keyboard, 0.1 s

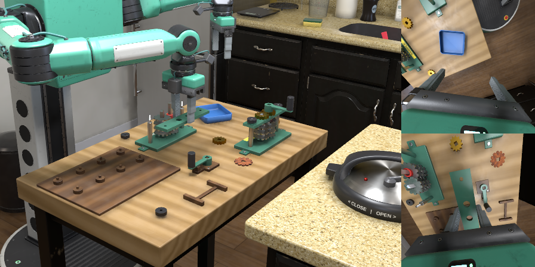R -37 559 1408, 1 100 0, 79 -1 -62, 39. L 77 496 1853, 0 100 -2, -31 2 95, 110. Base. Camera 699, 1 40 92, 100 -1 0

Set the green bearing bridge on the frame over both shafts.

R> a8 r5 w23 x10
